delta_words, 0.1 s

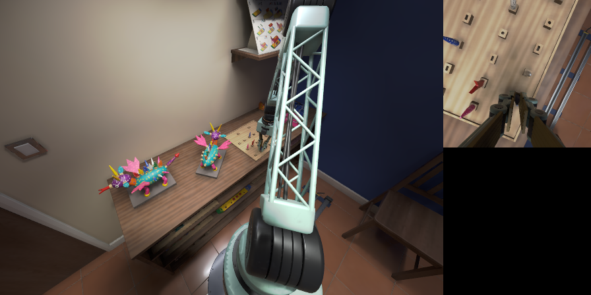R 303 785 797, 0 100 0, 83 0 -56, 11. Camera 832, 0 70 71, 100 0 0

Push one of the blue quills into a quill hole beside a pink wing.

R up 2 tipaway 0 close 11
